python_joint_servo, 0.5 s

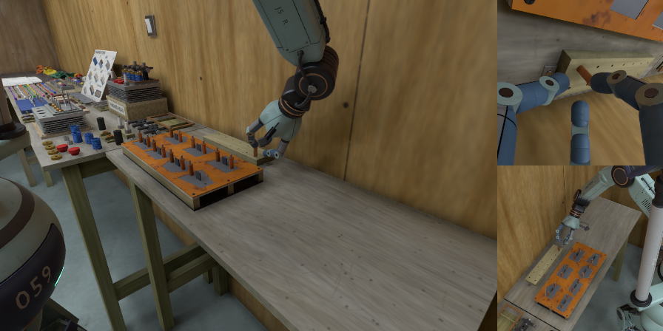R joints -26 48 90 50 52 -134, 394 384 32, -33 56 -76, -39 65 65, 23, tips 0 -20 147, 17 10 146, -17 10 146. Torso joints 279. Base. Camera 343 -292 289, 2 91 -42, 100 -3 -2
arm.servo_j([-0.446, 0.838, 1.573, 0.881, 0.906, -2.332])
arm.gripper.move(0.023)
arm.move_thumb(0.000, -0.020, 0.147)
arm.move_index(0.017, 0.010, 0.146)
arm.move_middle(-0.017, 0.010, 0.146)
torso.move(0.279)
base.move(0.000, 0.000, 0.000)

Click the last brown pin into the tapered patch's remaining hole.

arm.servo_j([-0.654, 0.744, 1.524, 0.312, 0.817, -1.896])
arm.gripper.move(0.024)
arm.move_index(0.017, 0.009, 0.146)
